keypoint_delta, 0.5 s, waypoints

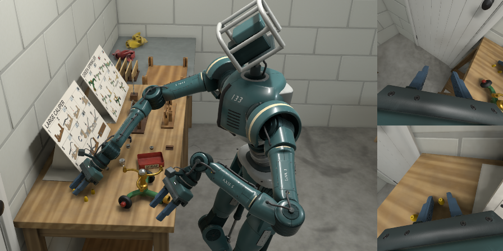R -442 1089 1358, -68 64 -37, -48 -1 88, 33. L -91 922 1046, -66 70 -27, -38 0 93, 56. Base. Camera 1111, 0 51 86, 100 -1 0

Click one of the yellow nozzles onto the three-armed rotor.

R500506500488499522512500478 L500500500 B500500500
